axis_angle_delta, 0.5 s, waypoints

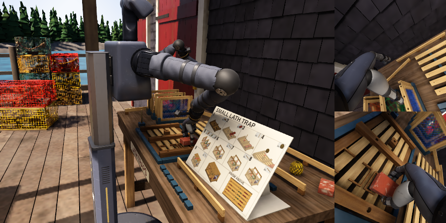R 311 -152 57, 9 -10 -99, 6 99 -10, 45, tips 16 16 124, 24 76 125, 6 76 125, -10 43 56, -22 42 51. L 542 230 332, 0 0 -100, -100 0 0, 96, tips 15 12 123, 23 -106 124, 6 -106 125, -10 -40 67, -22 -39 59. Base. Camera -300 -1198 545, 40 87 -27, 91 -41 2

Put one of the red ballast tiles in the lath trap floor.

right position: 0.1 0.0 -1.0; rotation: -0.23 0.10 0.97 0.1; gripper: 3.0; thumb: 0.1 2.1 -0.4; index: -0.1 -1.0 -0.2; middle: 0.0 -1.1 -0.3; ring: 0.0 0.0 0.0; little: 0.1 -0.1 0.0
left position: 0.0 0.0 0.0; thumb: 0.0 0.0 0.0; index: -0.1 0.0 0.0; middle: 0.0 0.0 0.0; ring: 0.0 0.0 0.0; little: 0.0 0.0 0.0
base: 0.0 0.0 0.0
